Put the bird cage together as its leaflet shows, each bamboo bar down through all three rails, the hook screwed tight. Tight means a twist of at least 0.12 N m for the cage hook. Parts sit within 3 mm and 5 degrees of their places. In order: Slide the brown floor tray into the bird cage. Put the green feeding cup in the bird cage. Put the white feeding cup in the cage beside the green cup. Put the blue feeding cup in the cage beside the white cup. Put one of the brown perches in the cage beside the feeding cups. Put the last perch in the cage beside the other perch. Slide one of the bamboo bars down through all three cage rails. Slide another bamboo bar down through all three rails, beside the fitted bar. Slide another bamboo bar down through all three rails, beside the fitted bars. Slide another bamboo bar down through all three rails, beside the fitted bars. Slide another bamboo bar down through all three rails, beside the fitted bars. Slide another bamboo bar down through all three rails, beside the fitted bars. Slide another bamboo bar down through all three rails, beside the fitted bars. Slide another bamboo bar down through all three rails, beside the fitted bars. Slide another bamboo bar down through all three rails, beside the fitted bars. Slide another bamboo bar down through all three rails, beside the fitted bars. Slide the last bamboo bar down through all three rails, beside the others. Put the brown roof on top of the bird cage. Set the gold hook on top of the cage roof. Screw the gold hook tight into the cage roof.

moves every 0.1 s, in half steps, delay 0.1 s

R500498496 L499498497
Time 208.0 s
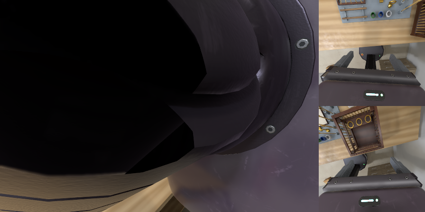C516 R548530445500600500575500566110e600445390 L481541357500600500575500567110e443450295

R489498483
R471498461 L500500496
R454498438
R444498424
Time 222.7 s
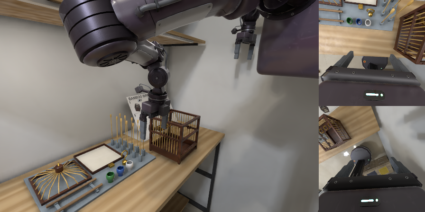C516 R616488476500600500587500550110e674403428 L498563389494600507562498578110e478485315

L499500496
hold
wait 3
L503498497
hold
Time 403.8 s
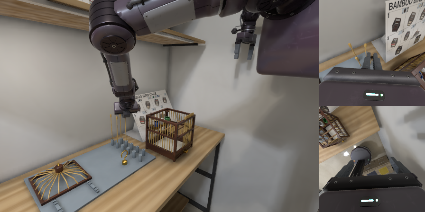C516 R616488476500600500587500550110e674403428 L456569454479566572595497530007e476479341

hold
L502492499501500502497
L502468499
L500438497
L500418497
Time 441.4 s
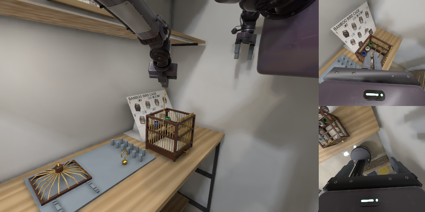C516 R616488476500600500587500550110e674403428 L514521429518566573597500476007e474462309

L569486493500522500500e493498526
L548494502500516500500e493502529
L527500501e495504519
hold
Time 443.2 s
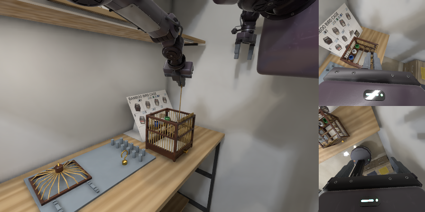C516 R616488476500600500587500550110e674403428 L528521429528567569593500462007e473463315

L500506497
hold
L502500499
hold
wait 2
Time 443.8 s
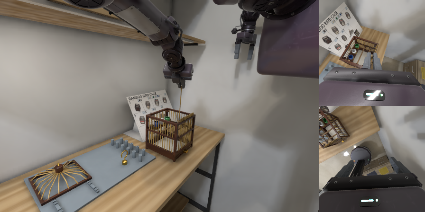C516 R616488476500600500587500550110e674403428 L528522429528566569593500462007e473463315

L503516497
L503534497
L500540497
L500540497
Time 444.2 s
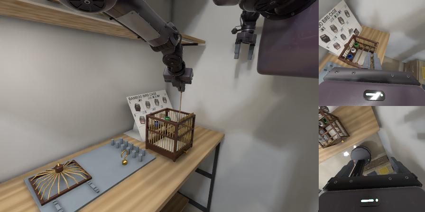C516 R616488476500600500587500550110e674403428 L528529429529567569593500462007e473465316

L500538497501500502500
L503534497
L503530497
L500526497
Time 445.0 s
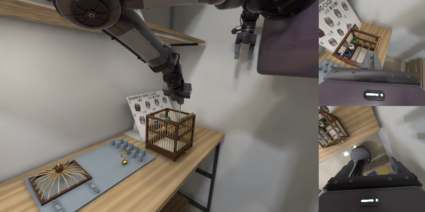C516 R616488476500600500587500550110e674403428 L528542429528566569593500462007e473471318

L500546497
L502568499e503524526
L503568500
L502560499
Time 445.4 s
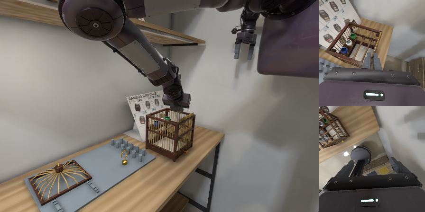C516 R616488476500600500587500550110e674403428 L528554429528566569593500462007e474475321

L503554497
L502536499
L502518499
hold
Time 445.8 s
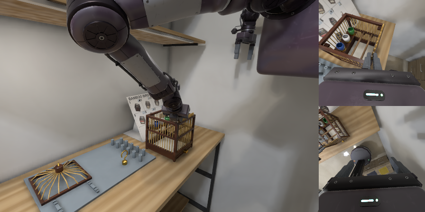C516 R616488476500600500587500550110e674403428 L528563429528566569592500462007e475479323

hold
hold
L502500499500500500511
hold
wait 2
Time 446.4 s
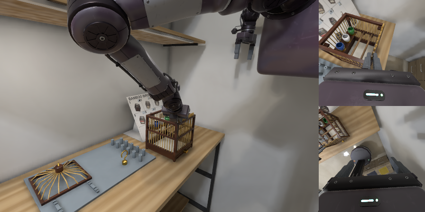C516 R616488476500600500587500550110e674403428 L528563429528566570593500462007e475479323

hold
hold
L502494496
L498478488
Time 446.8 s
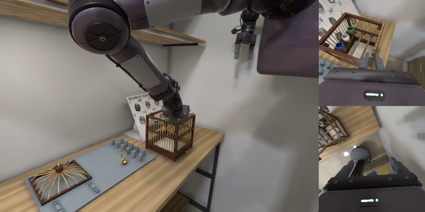C516 R616488476500600500587500550110e674403428 L528563429528566569592500462018e475479323

L498462478
L517466463
L538478454
L544490459
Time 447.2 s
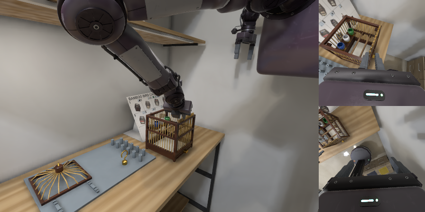C516 R616488476500600500587500550110e674403428 L532557422528566569593500462018e475475317

L537496470
L520500484
L506500495
hold
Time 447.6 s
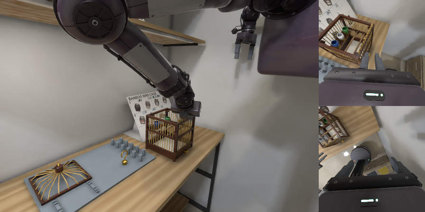C516 R616488476500600500587500550110e674403428 L536556418528566570593500462018e475476315

hold
hold
hold
hold
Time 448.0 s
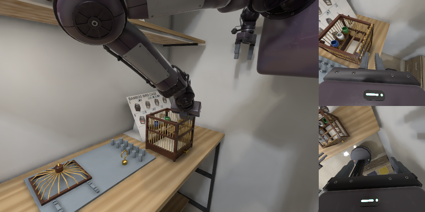C516 R616488476500600500587500550110e674403428 L537556418528566569593500462018e475476315

L500500497
L500500497
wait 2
R500502497 L500502497
R500512497e495514504 L500512497e498510507
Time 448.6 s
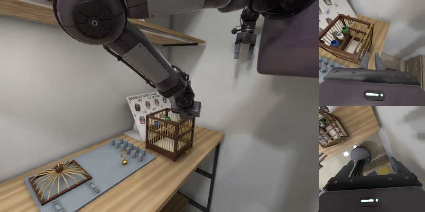C516 R616489476500600500587500550110e674403428 L536557418528566569593500462018e475476315

R503528497e495530504 L502528499e498526507
R503540497e495540504 L502540499e499540506
R502550499e495544507 L502550499e499546506
R500548497e495544507 L502548499e501546504
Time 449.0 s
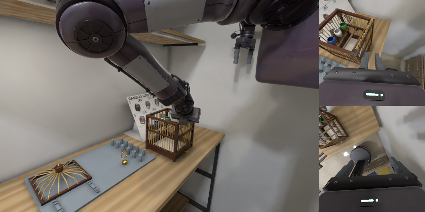C516 R616498476500600500587500550110e674411429 L537566418528566569593500462018e475484316

R500540497e495540504 L502540499e500542503
R503536497e496538501 L502534499e498538501
R503534497e496538501 L500534497e498538501
R502538496e495540504 L500538497e500540500
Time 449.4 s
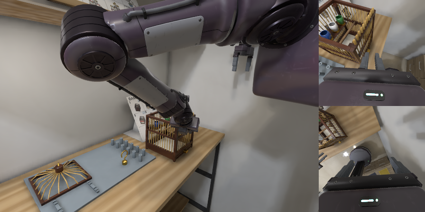C516 R616507476500600500587500550110e674420429 L537575418528566569593500462018e475493316

R500538497e495538504 L502538499e500540503
R502536499e494538502 L502538499e500538503
R502534499e494538502 L500536497e498538501
R500528497e494536499 L500528497e499536498
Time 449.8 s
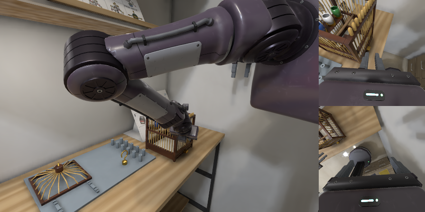C516 R616515476500600500587500550110e674429429 L537583418528566569593500462018e475501316

R500514497e494524499 L502514499e499522498
hold
hold
hold
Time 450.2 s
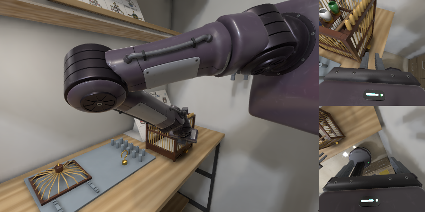C516 R616517476500600500587500550110e674432428 L537585418528566570593500462018e475504316

hold
L496500495500500500528
L482500481497496500500
L463500463496492501500
L442500444494488499500
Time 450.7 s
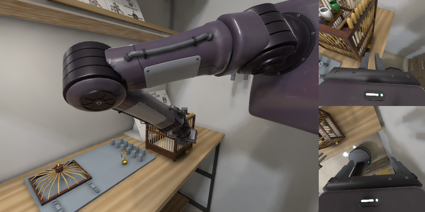C516 R616517477500600500587500550110e674432428 L534585415527567569593500464018e475501311

L425502429492484499500
L419502424490484500500
L415502427490484500500
L415502433490482500500
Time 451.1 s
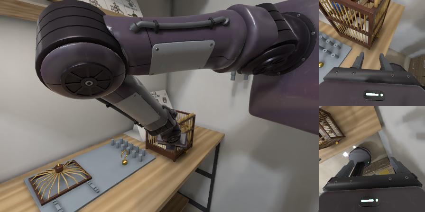C516 R616517476500600500587500550110e674432428 L517586400519572567597498475046e480490295

L411502441490482500500
L403502450490482500500
L399502458490482500500
L397500468490482500500
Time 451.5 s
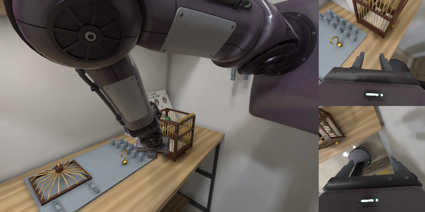C516 R616517476500600500587500550110e674432429 L496586387510577563599496489046e485482286

L393500476490482500500
L392502484490482500500e499510498
L392502490490482500500
L392500497490482500500
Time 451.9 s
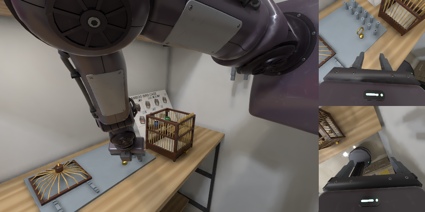C516 R616517476500600500587500550110e674432428 L472587383502581558600496503046e485482286

L392500500490482500500
L393500504490482500500
L393502501490482500500
L393500501490484500500
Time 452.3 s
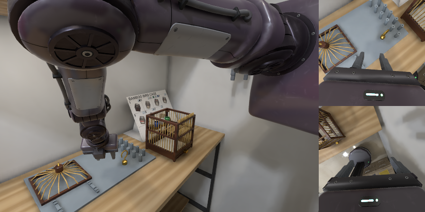C516 R616517476500600500587500550110e674432428 L447587383494585552598496517046e481486292

L393498501490484500500
L394500503490482500500
R504500499 L396500502491482502500
L404500503491484502500
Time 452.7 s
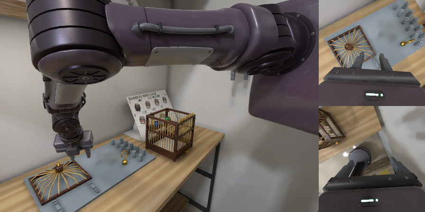C516 R616517476500600500587500550110e674432428 L422588384489589544595497530046e476492304

L417498502491486502500
L442498501493490501500
L463496499496494501500e494504546
L485498497
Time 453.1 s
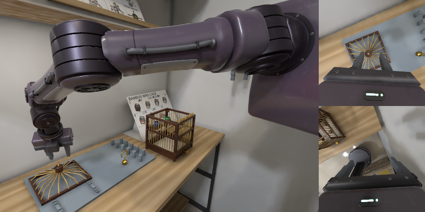C516 R616517476500600500587500550110e674432428 L406588384485591538592499539046e473496317

L499496498500498503500
hold
hold
hold
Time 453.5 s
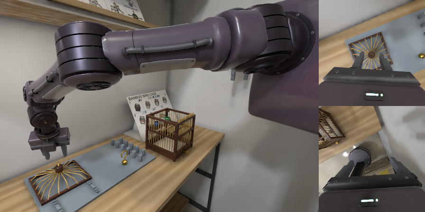C516 R616517476500600500587500550110e674431428 L405588384484591538592500540046e473495317

hold
hold
hold
L503496500
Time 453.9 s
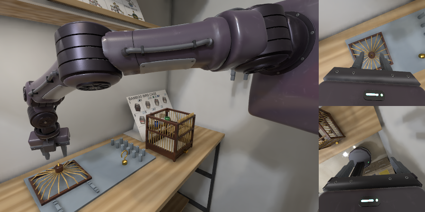C516 R616517476500600500587500550110e674431428 L404588384484591537592500540046e473495317

hold
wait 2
L504520499
L506542498
L506548498
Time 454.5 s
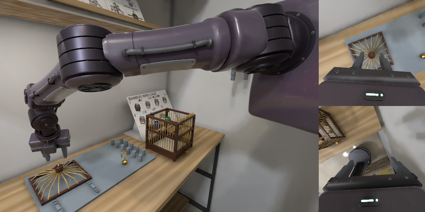C516 R616517476500600500587500550110e674431428 L405593384484591537592500540046e473498319

L506544498
L506538498
L503530497
L502516499
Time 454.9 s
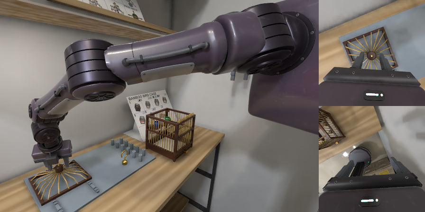C516 R616517476500600500587500550110e674431428 L405602384484591538592500540046e474502322

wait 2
L504496499500500500460
L504496499500500500460
L504496499500500500460
hold
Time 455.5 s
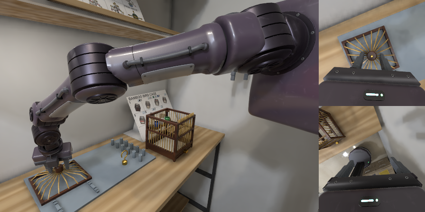C516 R616517476500600500587500550110e674431428 L405603384484591538592500540046e474502322

hold
L502498499500500500461
hold
hold
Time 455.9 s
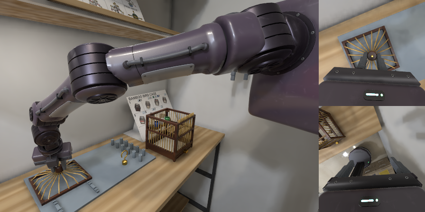C516 R616517476500600500587500550110e674431428 L405603384484591538592500540027e474502323

L504494499
L504476499
L503452500
L502434499
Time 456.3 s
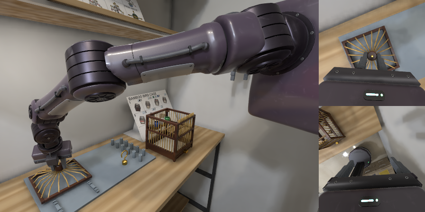C516 R616517476500600500587500550110e674431428 L405598384484591537592500540027e473500320

L504426499
L504436499
L504452499
L503474500
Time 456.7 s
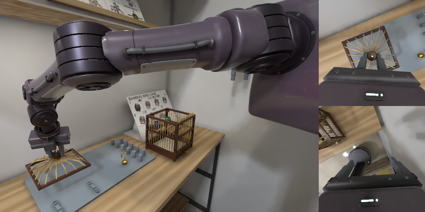C516 R616517476500600500587500550110e674431428 L405585384484591537592500540027e473495315

hold
hold
hold
L521488504
